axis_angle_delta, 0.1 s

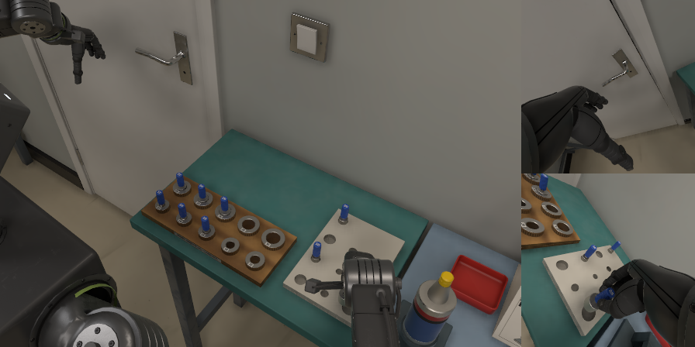R 444 -334 80, 0 0 -100, 90 43 0, 6, tips 13 30 104, 20 51 105, 4 47 105, -8 33 51, -18 33 46. L 460 349 267, -1 0 -100, -92 -40 1, 81, tips 13 10 103, 18 -89 104, 3 -90 105, -11 -90 102, -24 -88 86. Base. Camera -6 -483 846, 55 43 -72, 61 -79 0

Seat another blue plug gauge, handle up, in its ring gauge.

right position: 0.7 5.5 1.1; rotation: 0.40 0.56 0.73 0.1; gripper: 0.0; thumb: 0.1 1.2 -0.4; index: -0.1 -0.7 -0.2; middle: 0.0 -0.5 -0.3; ring: 0.0 0.0 -0.2; little: 0.0 0.0 -0.2
left position: 0.0 0.0 0.0
base: 0.0 0.0 0.0
